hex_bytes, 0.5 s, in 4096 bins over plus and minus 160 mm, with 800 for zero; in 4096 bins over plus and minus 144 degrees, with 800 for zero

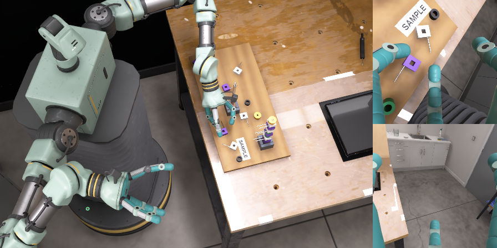R -88 1186 334, 98 7 -20, -21 35 -91, 142, tips 0 -82 147, 71 41 147, -71 41 147. L 88 1651 742, 23 73 -64, -8 -64 -76, 61, tips 0 62 147, 39 -22 146, -7 -4 147. Camera 1749, -2 91 41, 100 2 0

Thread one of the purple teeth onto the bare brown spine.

8008008008008008000008008008008008008008008008007BF75D8B98097FD80291E800800800800800800800800800
